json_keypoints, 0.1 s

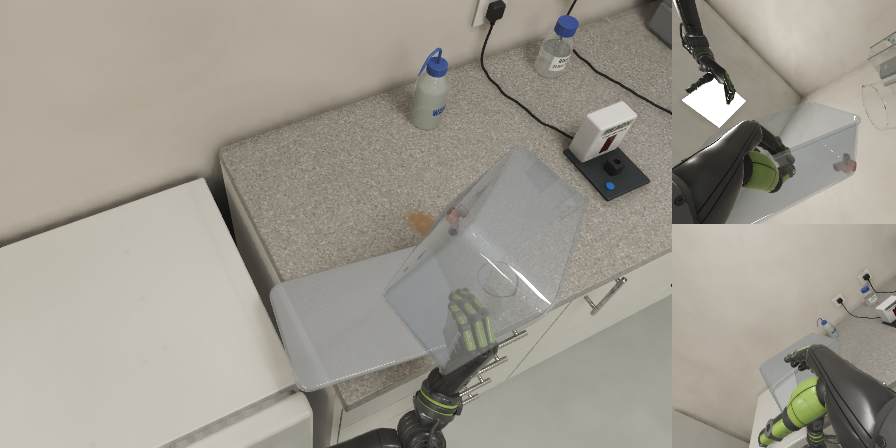R 400 -75 462, -33 94 -14, 95 32 -4, 96, tips 15 -12 123, 21 106 124, 4 106 125, -13 107 122, -28 104 102. L 500 140 191, 79 47 39, -16 78 -61, 0, tips 18 -40 124, 23 -52 126, 8 -49 125, -12 -47 121, -28 -49 109. Camera 54 218 990, 53 15 -83, 32 -95 3
{"right": {"points": [439.2, -187.4, 479.1, 345.2, -93.9, 464.5, 454.9, -56.3, 460.4], "thumb": [14.9, -12.0, 123.1], "index": [21.1, 105.6, 124.2], "middle": [3.9, 106.3, 125.3], "ring": [-12.6, 106.7, 121.6], "little": [-28.2, 104.3, 102.2]}, "left": {"points": [404.3, 83.8, 144.9, 498.1, 147.9, 185.1, 501.3, 132.4, 197.2], "thumb": [17.7, -39.6, 123.9], "index": [22.8, -52.5, 125.6], "middle": [8.3, -49.5, 125.0], "ring": [-11.9, -46.8, 120.9], "little": [-27.5, -49.1, 109.0]}}

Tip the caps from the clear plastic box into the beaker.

{"right": {"points": [439.1, -187.3, 479.2, 345.2, -93.9, 464.5, 454.8, -56.3, 460.5]}, "left": {"points": [404.0, 80.3, 140.7, 495.9, 143.7, 185.9, 499.0, 127.7, 197.5], "thumb": [12.4, -71.0, 107.7], "index": [19.2, -33.5, 115.9], "middle": [4.6, -40.6, 120.0], "ring": [-11.2, -41.7, 118.4], "little": [-27.7, -48.8, 109.3]}}
